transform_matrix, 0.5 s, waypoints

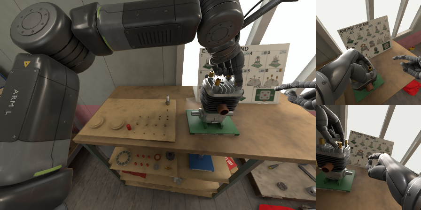R 528 -193 179, 29 49 -82, 92 9 38, 0, tips 33 78 94, 29 110 121, 5 40 64, -10 38 59, -22 37 55. L 547 -53 239, 6 -50 -87, -99 -12 0, 11, tips 15 -28 124, 15 -65 125, 6 -43 74, -10 -40 66, -22 -39 60. Base. Head 25 30. Camera 168 37 410, 68 37 -64, 41 -91 -8
right matrix: -0.260 0.920 0.293 0.528 0.869 0.091 0.486 -0.193 0.420 0.381 -0.823 0.179; gripper: 0.000; thumb: 0.033 0.078 0.094; index: 0.029 0.110 0.121; middle: 0.005 0.040 0.064; ring: -0.010 0.038 0.059; little: -0.022 0.037 0.055
left matrix: 0.102 -0.993 0.057 0.547 -0.860 -0.117 -0.496 -0.053 0.499 0.002 -0.866 0.239; gripper: 0.011; thumb: 0.015 -0.028 0.124; index: 0.015 -0.065 0.125; middle: 0.006 -0.043 0.074; ring: -0.010 -0.040 0.066; little: -0.022 -0.039 0.060
base: 0.000 0.000 0.000
head: 0.435 0.525

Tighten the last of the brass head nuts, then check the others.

right matrix: -0.260 0.920 0.294 0.528 0.869 0.090 0.486 -0.193 0.421 0.381 -0.823 0.179; thumb: 0.032 0.078 0.094; ring: -0.010 0.037 0.059
left matrix: 0.132 -0.988 0.082 0.547 -0.858 -0.156 -0.489 -0.054 0.496 -0.006 -0.869 0.236; gripper: 0.014; thumb: 0.015 -0.026 0.125; index: 0.015 -0.067 0.126; middle: 0.006 -0.043 0.075; ring: -0.011 -0.040 0.066; little: -0.021 -0.039 0.060
